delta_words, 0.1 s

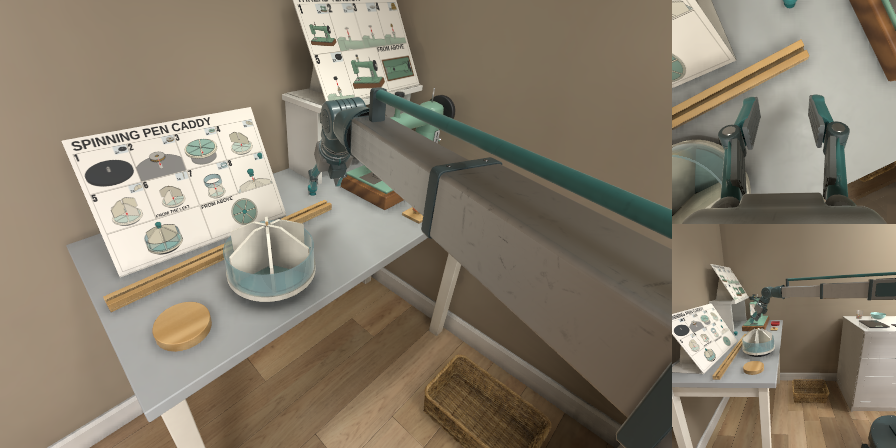R -17 396 761, -16 84 52, 96 0 30, 48. Base. Camera 541, 1 56 83, 100 -2 0

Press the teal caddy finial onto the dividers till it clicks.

R left 10 down 26 away 69 tipaway 6 ccw 1 tipleft 2 B500500500
